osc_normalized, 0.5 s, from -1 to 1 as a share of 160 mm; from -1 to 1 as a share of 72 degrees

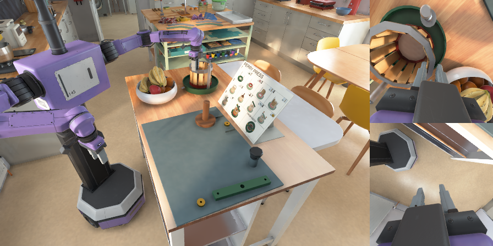R 440 -213 1033, 0 8 -100, 100 0 0, 38. L 418 632 1073, -1 0 -100, -6 -100 0, 24. Base. Camera 1029 -518 1674, -40 66 -64, 86 51 -1

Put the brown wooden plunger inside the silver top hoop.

[0.000, 0.000, 0.000, 0.000, 0.000, 0.000, 0.19, 0.060, -0.084, 0.138, 0.000, 0.000, -0.003, 0.49, 0.000, 0.000, 0.000]
